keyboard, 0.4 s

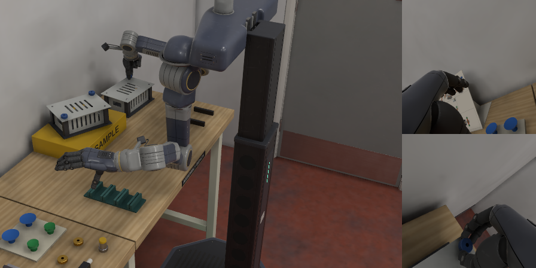R -280 1054 2127, 0 100 -1, -5 1 100, 17, tips 15 32 124, 24 64 125, 6 64 125, -10 43 56, -22 41 51. L -322 933 1233, -64 77 4, 77 64 -4, 96, tips 15 12 123, 21 -106 124, 4 -106 125, -13 -107 122, -28 -104 102. Base. Camera 2009, 2 54 84, 100 -4 0

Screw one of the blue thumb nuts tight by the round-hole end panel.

R> q16 z4 thumb -2 -13 3 index 1 7 2 middle 0 7 2
